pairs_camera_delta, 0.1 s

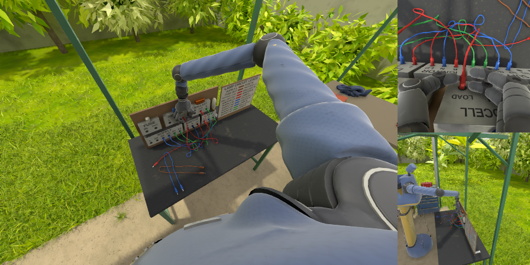R -106 -95 999, -2 64 77, -86 38 -33, 20, tips 0 -22 159, 15 20 160, -15 20 159. Base. Head -23 49. Camera 913, 0 -65 -76

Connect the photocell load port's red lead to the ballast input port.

position x=+1 y=+0 z=+0 grip=+5 thumb thumb_x=+0 thumb_y=-2 thumb_z=+0 index index_x=+0 index_y=+3 index_z=+0 middle middle_x=+0 middle_y=+2 middle_z=+1 | base forward=+0 left=+0 turn_left=+0.0
